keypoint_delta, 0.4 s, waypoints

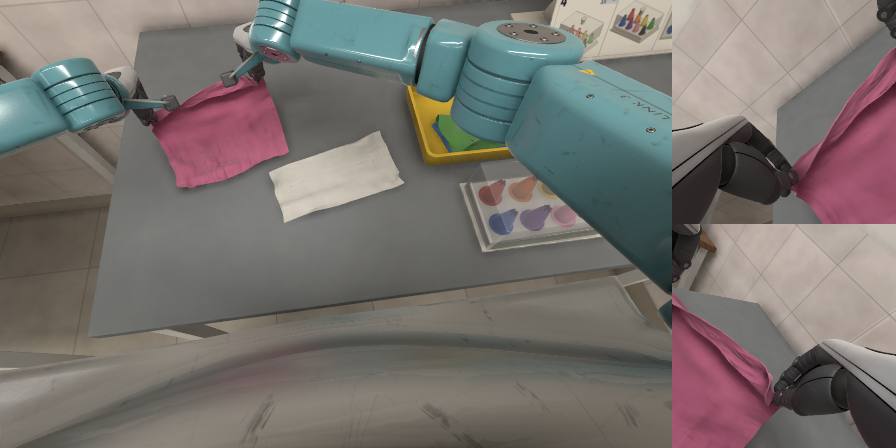R -147 448 505, -7 99 13, -48 -15 86, 0, tips 16 54 122, 21 67 124, 4 61 124. L -342 463 424, -7 99 15, 39 16 -91, 0, tips 19 -48 121, 16 -60 126, 4 -42 121. Base. Head -9 66. Camera 548, 0 91 41, 100 0 0

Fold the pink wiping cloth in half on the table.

R491519520502500499502500499t502523487i499486495m501492497 L492519520499501498499501498t500479488i504523490m501502498 E500500
